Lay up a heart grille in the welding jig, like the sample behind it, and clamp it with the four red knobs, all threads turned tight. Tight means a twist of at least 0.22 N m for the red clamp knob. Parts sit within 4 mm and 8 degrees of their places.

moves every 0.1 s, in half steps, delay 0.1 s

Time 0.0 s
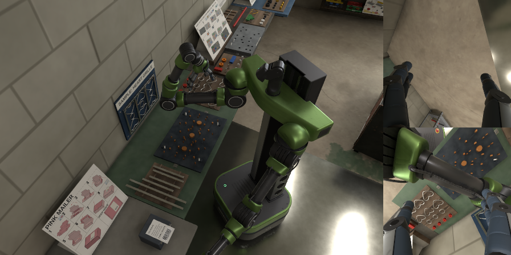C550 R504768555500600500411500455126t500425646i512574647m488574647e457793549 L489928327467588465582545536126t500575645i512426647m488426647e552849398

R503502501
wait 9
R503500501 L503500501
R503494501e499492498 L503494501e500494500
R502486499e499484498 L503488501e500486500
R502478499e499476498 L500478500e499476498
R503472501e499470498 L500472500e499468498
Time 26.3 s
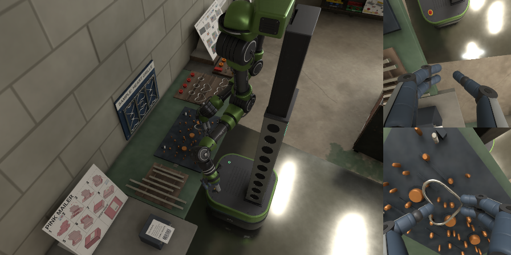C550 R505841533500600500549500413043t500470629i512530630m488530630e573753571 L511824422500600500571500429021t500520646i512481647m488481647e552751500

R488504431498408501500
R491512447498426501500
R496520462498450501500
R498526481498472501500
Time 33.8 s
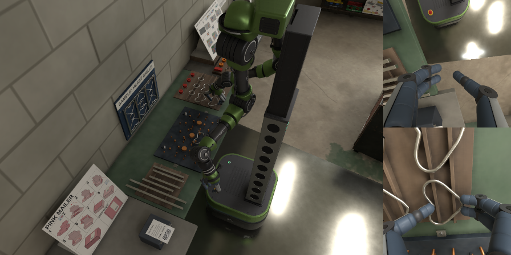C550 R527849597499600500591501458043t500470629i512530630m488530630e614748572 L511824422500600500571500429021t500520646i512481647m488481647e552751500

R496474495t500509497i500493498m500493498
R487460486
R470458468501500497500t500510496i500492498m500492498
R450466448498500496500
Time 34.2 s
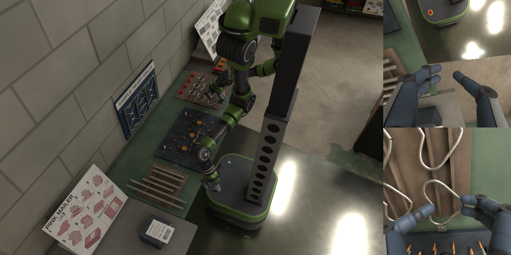C550 R526845596499600500591501458043t500470629i512530630m488530630e616748572 L511824422500600500571500429021t500520646i512481647m488481647e552751500

R425480429497500495500
R406492411
R395498397497502495500
R390500390497502495500
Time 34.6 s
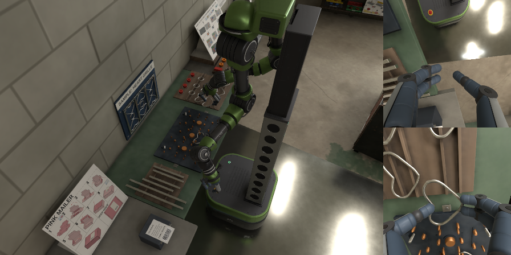C550 R515841585502600500591498458043t500470629i512530631m488530631e609751580 L511824422500600500571500429021t500520646i512481647m488481647e552751500

R392500391497500495500
R400502399496500495500
R416506413
R437512435497500497500
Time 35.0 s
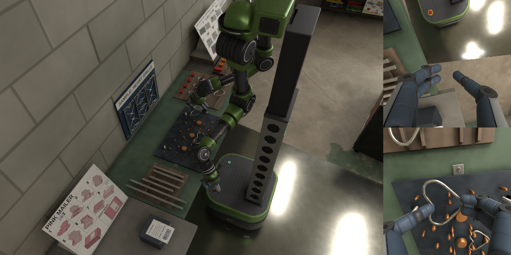C550 R496841567505600499591495458043t500470629i512530631m488530631e587754581 L511824422500600500571500429021t500520646i512481647m488481647e552751500

R458520458
R478524477
R491520491
hold
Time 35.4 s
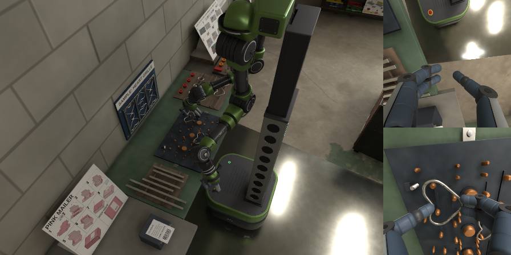C550 R487843557507600497590493458043t500470629i512530631m488530631e575754577 L511824422500600500571500429021t500520646i512481647m488481647e552751500

R500506500
hold
hold
hold
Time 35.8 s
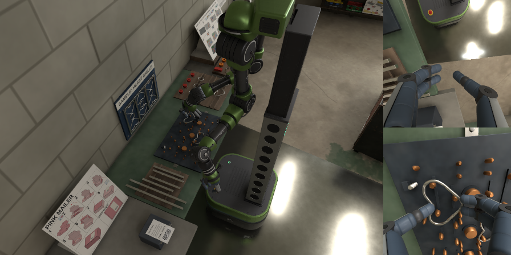C550 R487845557506600497590493458043t500470629i512530631m488530631e574754577 L511824422500600500571500429021t500520646i512481647m488481647e552751500

R503504501
R503508501503498501500
R503512501
R500516500
R500518500501500502500
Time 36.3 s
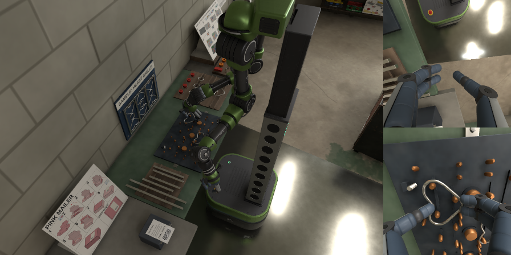C550 R487846557506600498591494458043t500470629i512530631m488530631e574754577 L511824422500600500571500429021t500520646i512481647m488481647e552751500

R500520500
R503518501
R500514500
R500510500
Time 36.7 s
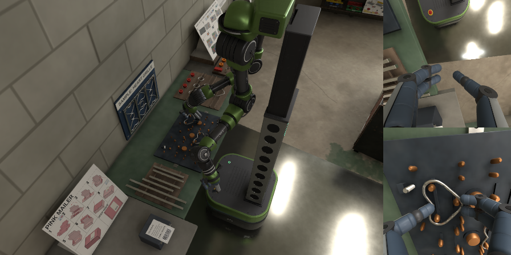C550 R487849557506600499591494458043t500470629i512530631m488530631e573754576 L511824422500600500571500429021t500520646i512481647m488481647e552751500

R500506500
hold
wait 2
Rt500508497i500494498m500494498
R500500500t500503499i500498499m500498499
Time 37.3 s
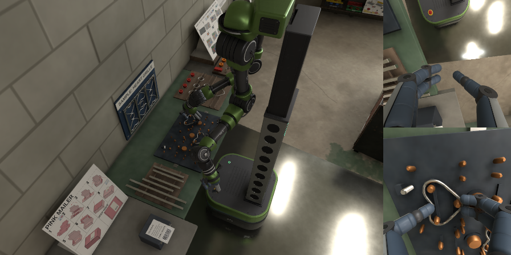C550 R487850557505600498591494458043t500470629i512530631m488530631e572754576 L511824422500600500571500429021t500520646i512481647m488481647e552751500

Rt500499500i500501500m500501500
R500498500t500498501i500502500m500502501
R502490499t500497502i500502501m500502502
R503480501t500499500i500501500m500501500
R502462504t500497503i500503504m500503503
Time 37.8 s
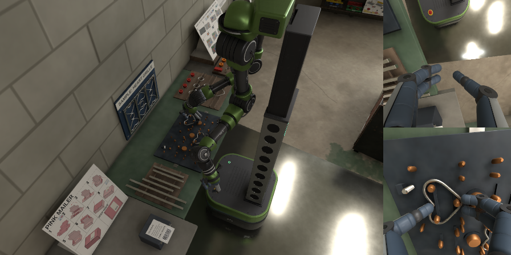C550 R487848557505600499591494458047t500468630i512532631m488532632e573754576 L511824422500600500571500429021t500520646i512481647m488481647e552751500

R505450511i500503503m500502502
R512450532
R520460557501500502500t500499501
R533478590
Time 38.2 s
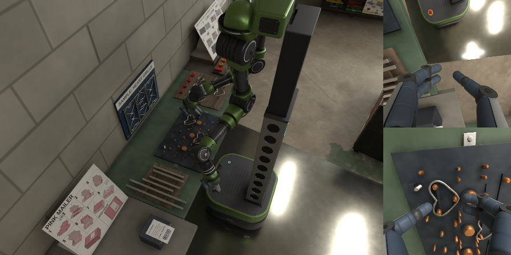C550 R488840560505600498591495458052t500465632i512535634m488535634e577754578 L511824422500600500571500429021t500520646i512481647m488481647e552751500

R541490618502500504500
R549500638502502504500
R553502647503502505500
R551502644503502505500
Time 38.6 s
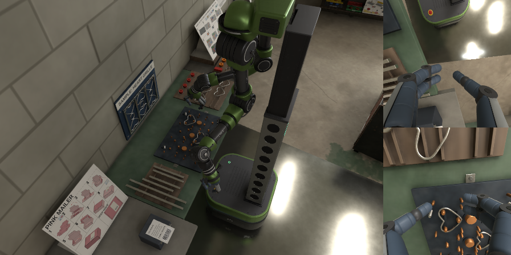C550 R495838581503600499591496458052t500465632i512535634m488535634e589754580 L511824422500600500571500429021t500520646i512481647m488481647e552751500

R549504634503500505500
R540514609
R529524581503500503500
R518530549
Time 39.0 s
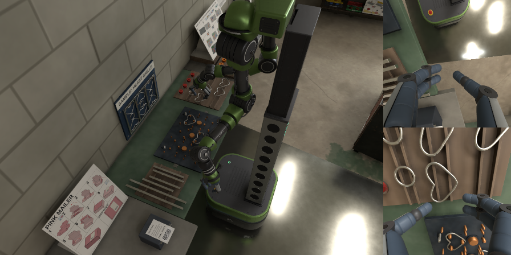C550 R503839603501600499591499458052t500465632i512535634m488535634e597753577 L511824422500600500571500429021t500520646i512481647m488481647e552751500

R509528524
R502520510
hold
hold
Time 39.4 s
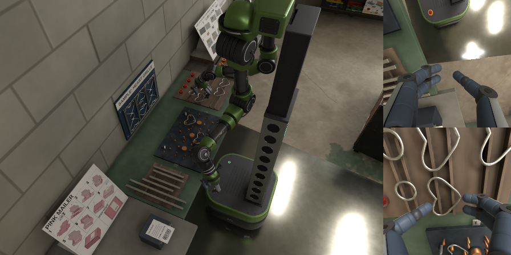C550 R504843608500600500591500458052t500465632i512535634m488535634e595753575 L511824422500600500571500429021t500520646i512481647m488481647e552751500

hold
R502510499
R502516499
R501524497
R501526497499500503500t500503497i500497497m500497497
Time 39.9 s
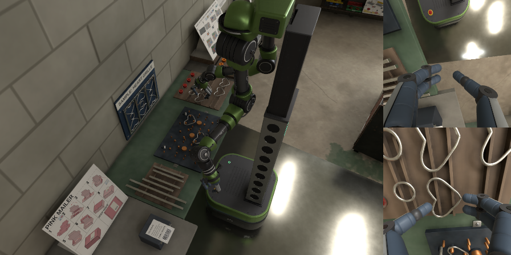C550 R504844608500600500591500458052t500465632i512535634m488535634e595753576 L511824422500600500571500429021t500520646i512481647m488481647e552751500

R500524500t500503499i500498499m500497499
R500522500t500502497i500498497m500498497
R500516500t500503499i500498499m500498499
R502512499t500500499i500499499m500500499
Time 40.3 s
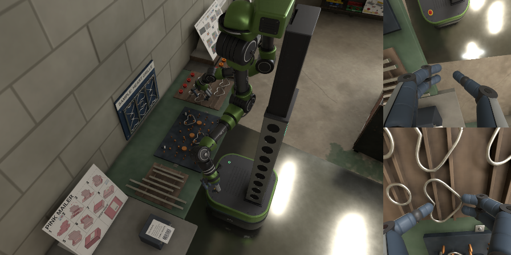C550 R504848607499600500591500458048t500467631i512532632m488532632e594754576 L511824422500600500571500429021t500520646i512481647m488481647e552751500

Ri500500499
hold
Ri500501500m500497500
Rm500496500
hold
Rt500503499i500498499m500499499
Rt500505499i500497499m500498499
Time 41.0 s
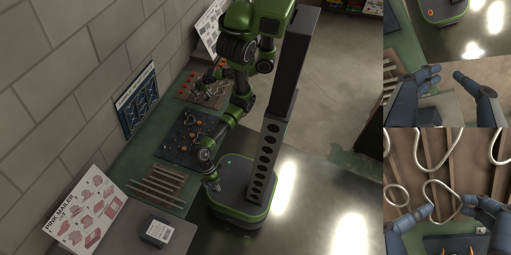C550 R504849607499600500591501458046t500468629i512532631m488530631e593754576 L511824422500600500571500429021t500520646i512481647m488481647e552751500

hold
Rt500504499i500497499m500497499
Rt500504499i500496499m500496499
Rt500505498
Ri500495499m500495498
hold
Rt500506498i500494499m500494498
R500502500
R500494500t500508497i500494498m500493498
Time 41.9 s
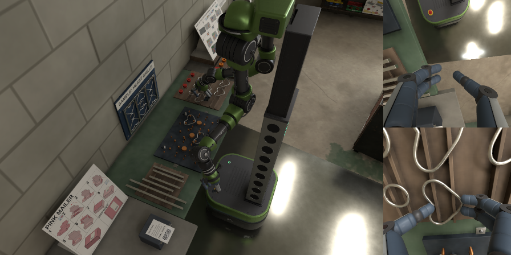C550 R504849607499600500591501458043t500470629i512531630m488530631e593754576 L511824422500600500571500429021t500520646i512481647m488481647e552751500

R499482498
R496462486
R488446470t500510497i500492498m500492498
R477442440499500498500
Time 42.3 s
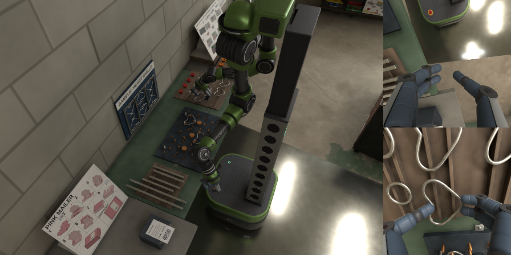C550 R504847607499600500591500458043t500470629i512531631m488530631e595753576 L511824422500600500571500429021t500520646i512481647m488481647e552751500

R466450412
R455468384498500496500
R447484366498500496500
R442496355498500496500
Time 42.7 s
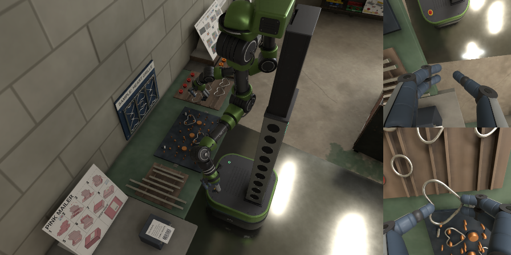C550 R499837593500600500591499458043t500470629i512530631m488530631e596753578 L511824422500600500571500429021t500520646i512481647m488481647e552751500

R439500350498500496500
R438502348496500495500
R441502349
R441502349496502495500
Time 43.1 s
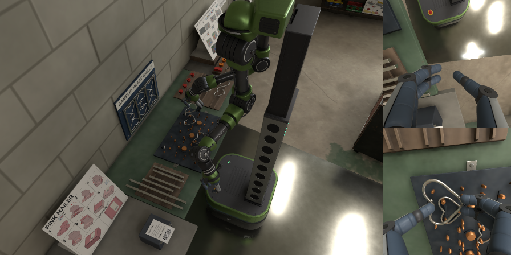C550 R489837568503600499591497458043t500470629i512530631m488530631e583754580 L511824422500600500571500429021t500520646i512481647m488481647e552751500

R443500352
R447500366497500497500
R456500386497500497500
R468500416
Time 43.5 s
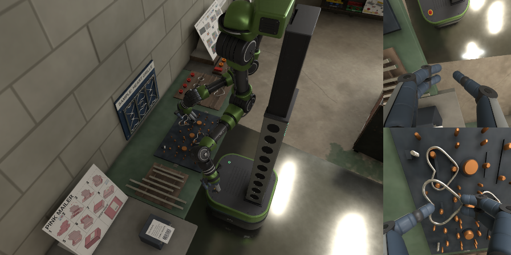C550 R478837542505600498590495457043t500470629i512530631m488530631e565752571 L511824422500600500571500429021t500520646i512481647m488481647e552751500

R478500444
R491500471
hold
R501502497
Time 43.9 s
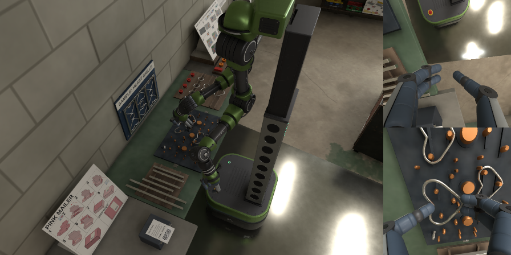C550 R474837530506600497590493457043t500470629i512530631m488530631e556749565 L511824422500600500571500429021t500520646i512481647m488481647e552751500

R500502500
hold
B500501500
B500509500
B500522500
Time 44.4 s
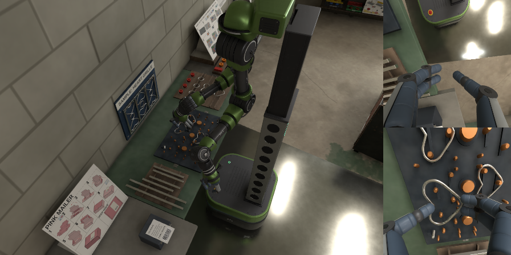C550 R474837529506600497590493457043t500470629i512530631m488530631e556749564 L511824422500600500571500429021t500520646i512481647m488481647e552751500

B500535500
B500543501
B499544501
B499536501
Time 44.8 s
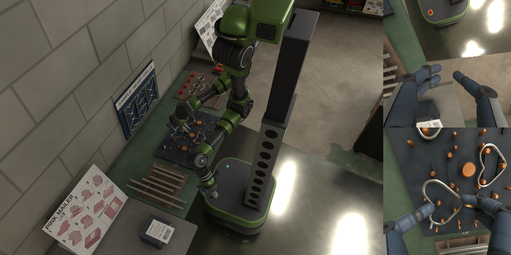C550 R468837518506600496590493457043t500470629i512530631m488530631e550749553 L506824411500600500571500429021t500520646i512481647m488481647e546751488

B500523500
hold
hold
hold
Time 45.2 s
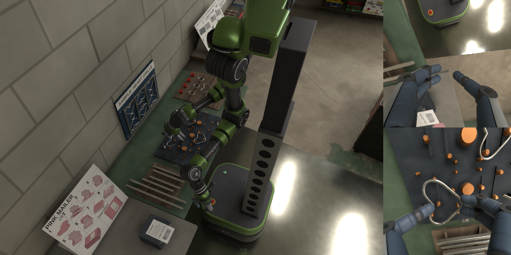C550 R463837506506600497590493457043t500470629i512530631m488530631e546749542 L501825399500600500571500429021t500520646i512481647m488481647e542751478

hold
Rt500511496i500491497m500491497
hold
hold
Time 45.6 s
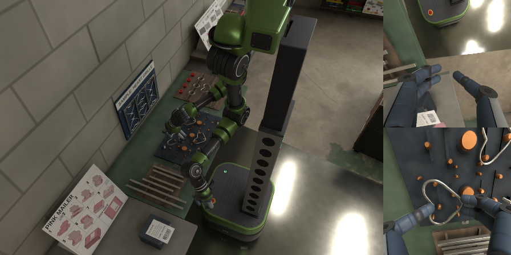C550 R464837508506600497590493457043t500470629i512530631m488530631e546749543 L501824401500600500571500429021t500520646i512481647m488481647e542751478

hold
hold
hold
hold
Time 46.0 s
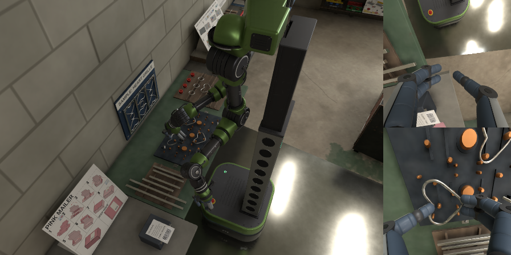C550 R464837508506600497590493457043t500470629i512530631m488530631e546749543 L501824401500600500571500429021t500520646i512481647m488481647e542751478

R500498500
R500496500
R502504499
R502516499
